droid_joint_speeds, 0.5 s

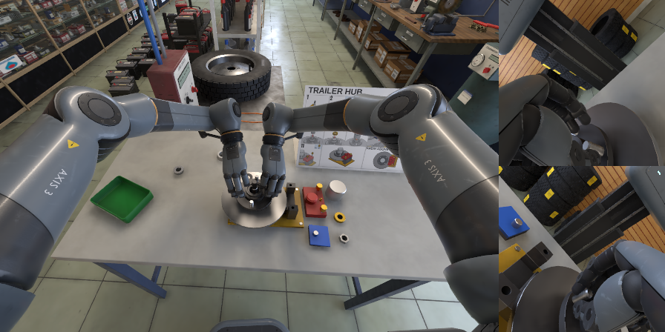R joints 90 30 -125 54 -22 96 14, 491 -80 952, -21 21 -96, -98 -2 21, 3, tips 15 43 120, 25 65 125, 6 59 122, -13 40 62. L joints 92 24 -125 52 -17 94 19, 492 17 966, -18 -21 -96, 98 1 -19, 31, tips 17 -23 124, 26 -71 125, 6 -71 125, -13 -40 67. Torso joints 727. Head -2 49. Camera 127 -3 1479, 66 -2 -75, -4 -100 0

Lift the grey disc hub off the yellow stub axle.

[-0.01, -0.01, 0.00, -0.02, 0.00, 0.01, -0.01, 0.55, 0.004, -0.031, 0.002, 0.001, 0.009, -0.001, 0.000, 0.010, 0.002, 0.000, 0.000, 0.004, -0.01, -0.02, 0.00, -0.03, 0.00, 0.01, 0.00, 0.68, 0.000, 0.000, 0.000, 0.000, 0.000, 0.000, 0.000, 0.000, 0.000, 0.000, 0.000, 0.000, 0.000, 0.00, 0.00]
